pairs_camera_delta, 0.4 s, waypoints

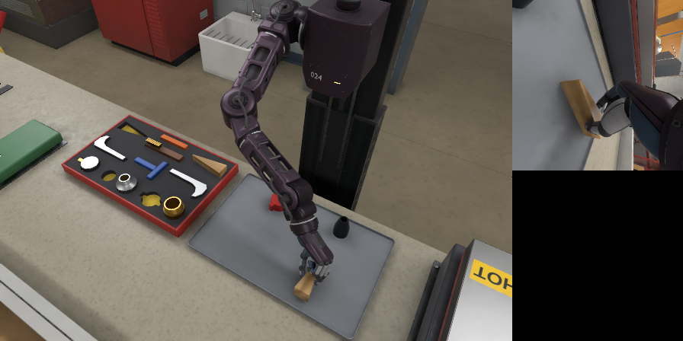R 128 250 880, -28 91 32, 84 39 -37, 13, tips 13 21 105, 13 56 106, 5 36 62, -8 34 55, -18 33 50. Base. Camera 849, 0 -69 -73

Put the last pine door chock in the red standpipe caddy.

position x=-3 y=-16 z=-14 grip=-13 thumb thumb_x=+0 thumb_y=+7 thumb_z=-1 index index_x=+1 index_y=-7 index_z=-2 middle middle_x=+0 middle_y=+0 middle_z=-4 ring ring_x=+0 ring_y=+0 ring_z=-3 little little_x=+1 little_y=+0 little_z=-2 | base forward=+0 left=+0 turn_left=+0.0
